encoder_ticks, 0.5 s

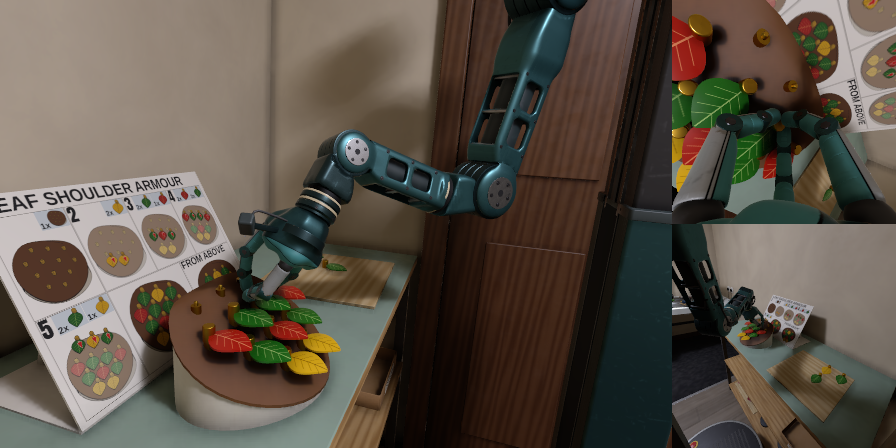R joints -46 8 100 14 -75 90, 433 313 124, 64 2 -77, 45 -83 34, 7, tips 0 -14 151, 4 3 151, -14 8 151. Torso joints 754. Base. Camera 99 794 356, 38 -90 -22, -92 -40 5
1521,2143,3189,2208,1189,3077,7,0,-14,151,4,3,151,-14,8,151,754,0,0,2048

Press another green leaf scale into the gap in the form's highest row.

1523,2144,3190,2209,1186,3077,10,0,-15,151,6,4,151,-15,8,151,755,0,0,2048
